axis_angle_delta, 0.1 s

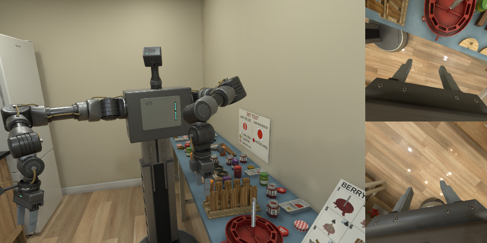R 418 -587 193, 17 -19 -97, -75 -66 0, 68. L 564 35 265, 0 0 -100, 100 -7 0, 68. Base. Camera 1234 -264 692, -92 32 -22, 34 94 -5

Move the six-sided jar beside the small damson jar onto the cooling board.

right position: -0.2 -0.1 0.0; rotation: 0.20 -0.98 -0.07 0.1
left position: -0.1 -0.1 0.1; rotation: 0.23 -0.71 -0.66 0.2
base: 3.4 0.0 -0.4
